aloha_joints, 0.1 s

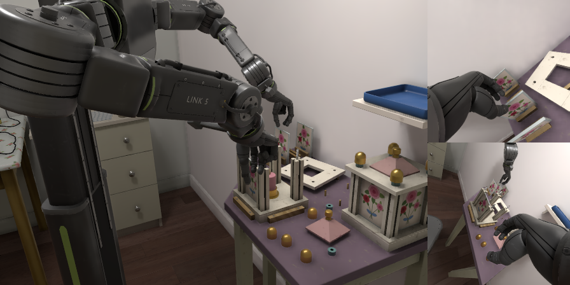R joints 98 81 -122 131 88 -35 -21, 367 -219 220, 0 0 -100, 43 90 0, 33, tips 13 16 105, 20 62 105, 5 62 105, -8 34 56, -17 33 50. L joints 86 61 -123 113 32 -61 106, 481 305 137, -4 -2 -100, -89 -45 4, 17, tips 13 -25 105, 20 -54 105, 5 -54 105, -8 -34 56, -18 -33 49. Torso joints 847. Base. Camera 352 -877 555, -8 92 -37, 100 6 -6
[1.505, 1.060, -2.143, 1.969, 0.557, -1.066, 1.844, 0.21, 0.013, -0.025, 0.105, 0.020, -0.054, 0.105, 0.005, -0.054, 0.105, -0.008, -0.034, 0.056, -0.018, -0.033, 0.049, 1.708, 1.411, -2.137, 2.279, 1.527, -0.607, -0.371, 0.41, 0.013, 0.016, 0.105, 0.020, 0.062, 0.105, 0.005, 0.062, 0.105, -0.008, 0.034, 0.056, -0.017, 0.033, 0.050, 0.847, 0.000, 0.000, 0.000]

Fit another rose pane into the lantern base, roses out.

[1.493, 1.052, -2.143, 1.958, 0.548, -1.060, 1.854, 0.20, 0.013, -0.025, 0.105, 0.020, -0.054, 0.105, 0.005, -0.053, 0.105, -0.008, -0.034, 0.055, -0.018, -0.033, 0.049, 1.708, 1.410, -2.137, 2.278, 1.528, -0.607, -0.371, 0.40, 0.013, 0.016, 0.105, 0.020, 0.062, 0.105, 0.005, 0.061, 0.105, -0.008, 0.034, 0.056, -0.017, 0.033, 0.050, 0.847, 0.000, 0.000, 0.000]
